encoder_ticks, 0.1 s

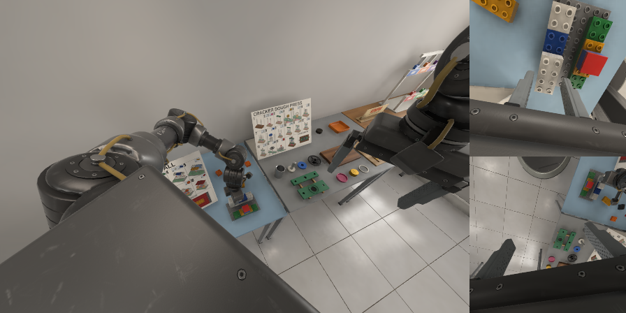R joints 156 3 -128 118 -29 44 -152, 384 -50 550, 0 0 -100, 0 100 0, 110. L joints 61 40 -101 109 -68 -31 -54, 377 264 78, 1 0 -100, -49 -87 -1, 44. Torso joints 834. Base. Camera 111 48 805, 50 40 -77, 62 -78 0
3821,2077,593,3392,1717,2554,316,110,2739,2508,903,3292,1275,1696,1431,44,834,0,0,2048

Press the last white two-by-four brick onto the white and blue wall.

3822,2076,594,3392,1717,2554,318,110,2730,2557,900,3386,1253,1663,1523,43,834,0,0,2048
